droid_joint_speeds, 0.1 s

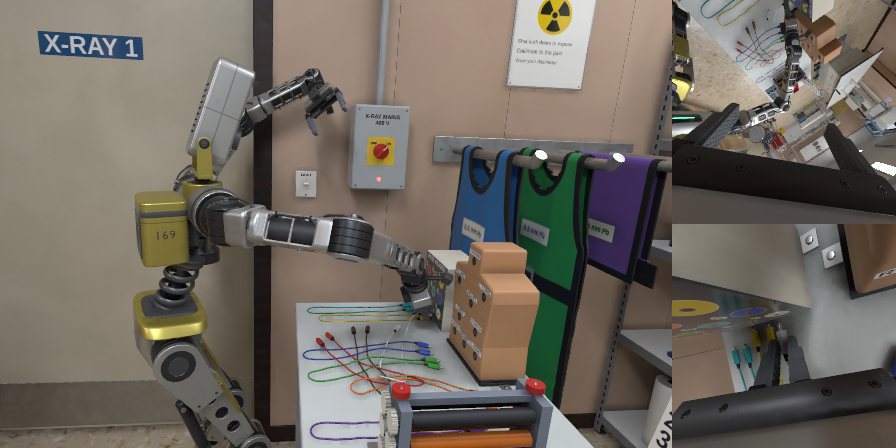R joints 94 55 -117 84 -90 34 -123, 584 -307 869, 50 21 -84, -33 -85 -41, 11. L joints 143 20 -118 48 0 94 -111, 438 46 1391, -10 -78 -62, 51 -58 64, 110. Torso joints 398. Base. Camera -197 -1172 1385, 47 85 -23, 88 -48 4

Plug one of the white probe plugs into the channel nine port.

[-0.02, -0.03, 0.02, -0.06, 0.05, 0.01, -0.05, 1.00, -0.01, -0.01, 0.00, -0.01, 0.00, 0.01, 0.00, 0.00, 0.000, 0.000, 0.000, 0.00]
